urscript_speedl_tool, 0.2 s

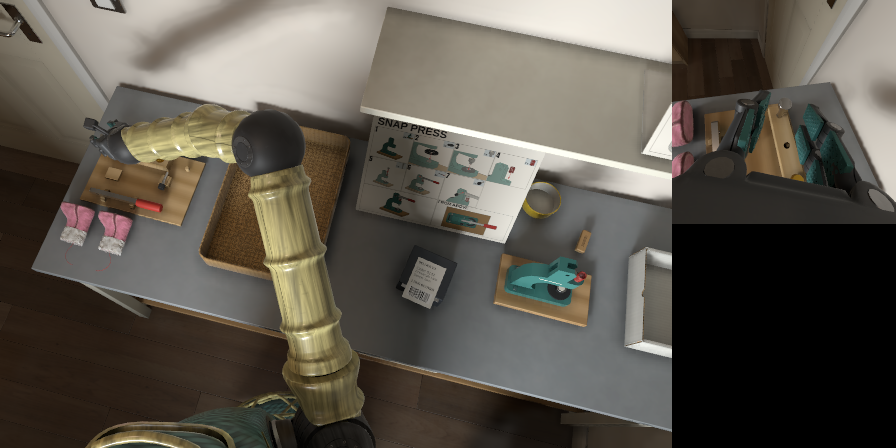R -572 1196 690, -54 69 48, 66 0 75, 44. Base. Camera 1370, 1 94 35, 100 -1 0

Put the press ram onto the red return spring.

speedl(in_tool([0.025, 0.014, 0.172, -0.17, 0.12, 0.15]), a=5)
rq_move(154)
set_base([0.000, 0.000, 0.00])
